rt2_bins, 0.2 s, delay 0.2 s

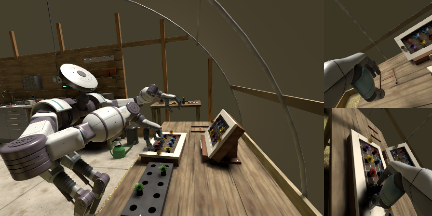R 720 -131 75, 23 -24 -94, 74 67 0, 24, tips 22 28 153, 23 89 154, 8 55 85. L 774 332 197, 34 5 -94, -93 -16 -34, 50, tips 21 -23 154, 33 -93 154, 9 -93 154. Base. Camera 950 -925 445, -22 96 -18, 98 21 -6

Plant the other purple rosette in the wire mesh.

0 128 128 128 128 128 128 213 128 128 128 128 128 128 128 128 128 128 128 128 128 128 128 147 128 128 128 128 128 128 128 128 128 128 128 128
